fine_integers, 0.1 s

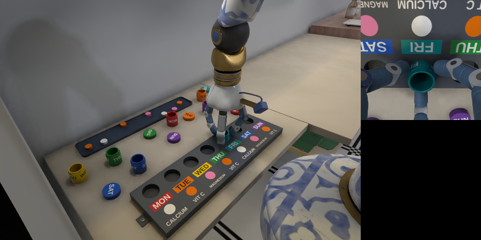R 401 -39 37, 0 0 -100, 50 86 0, 35, tips 0 -24 146, 22 13 146, -22 13 146. Base. Camera 132 347 395, 62 -55 -56, -69 -72 -5
40140,-3853,3723,8181,30324,-59,3487,0,-2435,14640,2229,1314,14622,-2249,1321,14643,0,0,0

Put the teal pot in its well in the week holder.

40147,-3863,3724,8184,30321,-60,3989,0,-2723,14638,2372,1402,14619,-2405,1418,14639,-7,-18,-1
